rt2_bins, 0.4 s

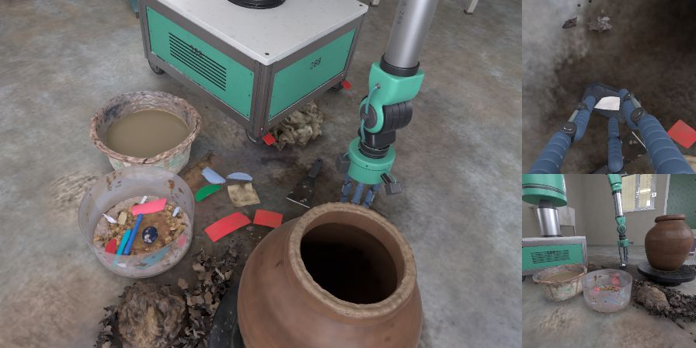R 623 -272 80, 9 -4 -100, 34 -94 7, 46. Camera 793 -916 855, -39 54 -74, 73 67 10

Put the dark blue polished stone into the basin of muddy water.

0 117 97 176 105 82 122 157
